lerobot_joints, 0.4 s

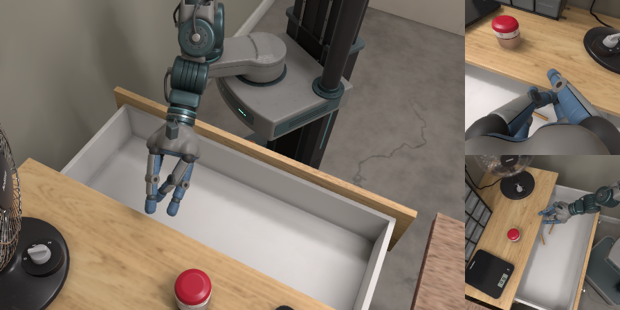R joints 19 -77 2 139 11 -16 138, 514 309 46, 58 59 -56, 32 -80 -51, 0, tips 0 23 145, 25 0 168, 0 33 166, -26 0 168. Torso joints 519. Camera 670 752 799, -36 -50 -79, -85 53 5
{"j1.pos": 18.8, "j2.pos": -77.0, "j3.pos": 2.2, "j4.pos": 138.9, "j5.pos": 10.8, "j6.pos": -16.3, "j7.pos": 138.3, "grip.pos": 0, "thumb_x.pos": 0.0, "thumb_y.pos": 23.0, "thumb_z.pos": 145.2, "index_x.pos": 25.4, "index_y.pos": 0.0, "index_z.pos": 168.0, "middle_x.pos": 0.0, "middle_y.pos": 33.0, "middle_z.pos": 166.3, "ring_x.pos": -26.2, "ring_y.pos": 0.0, "ring_z.pos": 167.7, "t1.pos": 518.6}

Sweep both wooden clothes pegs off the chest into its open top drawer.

{"j1.pos": 26.4, "j2.pos": -91.0, "j3.pos": -9.9, "j4.pos": 135.7, "j5.pos": 15.5, "j6.pos": -0.1, "j7.pos": 139.2, "grip.pos": 0, "thumb_x.pos": 0.0, "thumb_y.pos": 24.7, "thumb_z.pos": 143.8, "index_x.pos": 25.1, "index_y.pos": 0.0, "index_z.pos": 167.8, "middle_x.pos": 0.0, "middle_y.pos": 29.9, "middle_z.pos": 165.5, "ring_x.pos": -26.2, "ring_y.pos": 0.0, "ring_z.pos": 167.2, "t1.pos": 517.9}
